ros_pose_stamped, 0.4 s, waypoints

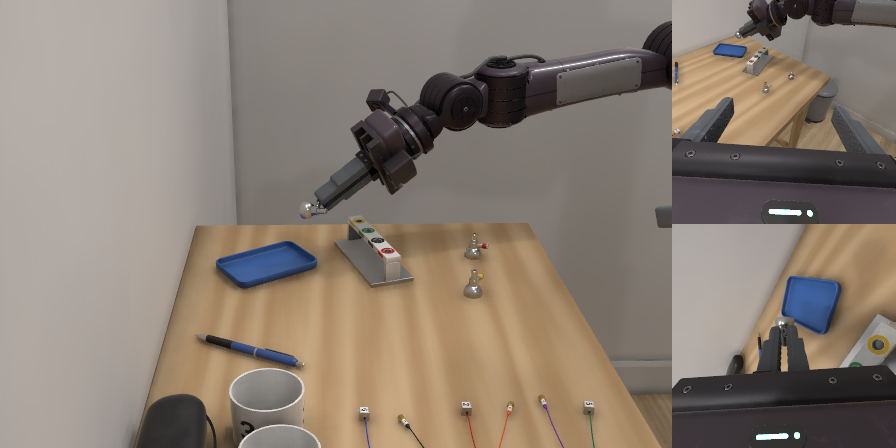R 658 37 97, 75 40 -53, -25 -57 -78, 6. L 258 252 195, 64 -68 -36, -73 -69 0, 110. Camera 546 1076 517, 9 -91 -40, -100 -10 1
right_pose: {position: {x: 0.6579, y: 0.0368, z: 0.0968}, orientation: {x: -0.823, y: 0.295, z: -0.327, w: 0.358}}
right_gripper: {position: 0.0064}
left_pose: {position: {x: 0.2580, y: 0.2520, z: 0.1950}, orientation: {x: 0.755, y: -0.327, z: 0.522, w: 0.224}}
left_gripper: {position: 0.1100}

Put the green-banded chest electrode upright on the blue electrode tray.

right_pose: {position: {x: 0.6777, y: 0.0442, z: 0.0893}, orientation: {x: -0.708, y: 0.531, z: -0.205, w: 0.417}}
right_gripper: {position: 0.0074}
left_pose: {position: {x: 0.2578, y: 0.2518, z: 0.1951}, orientation: {x: 0.755, y: -0.328, z: 0.522, w: 0.224}}
